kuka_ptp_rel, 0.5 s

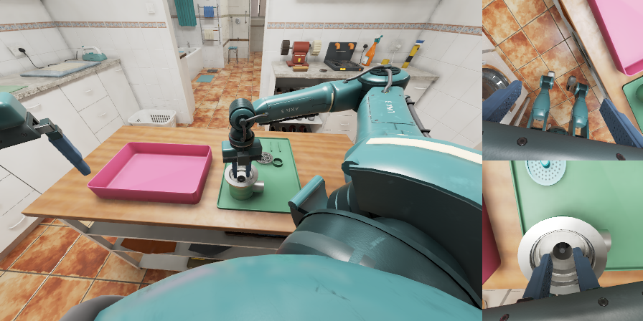R joints 109 72 -116 125 -90 80 -93, 357 -296 98, -1 1 -100, -57 -82 0, 30. L joints 115 27 -89 99 -66 99 -106, 410 76 298, 0 0 -100, 0 -100 0, 110. Torso joints 406. Base. Head -42 43. Camera 91 -56 490, 54 -49 -68, -67 -74 0

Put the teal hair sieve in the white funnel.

R: PTP_REL {A1 4.80, A2 -3.27, A3 -0.24, A4 -15.85, A5 6.02, A6 3.47, A7 -13.44}
L: PTP_REL {A1 0.27, A2 -0.10, A3 0.16, A4 -0.34, A5 0.26, A6 0.32, A7 -0.11}
SET_torso({t1 -3.1})
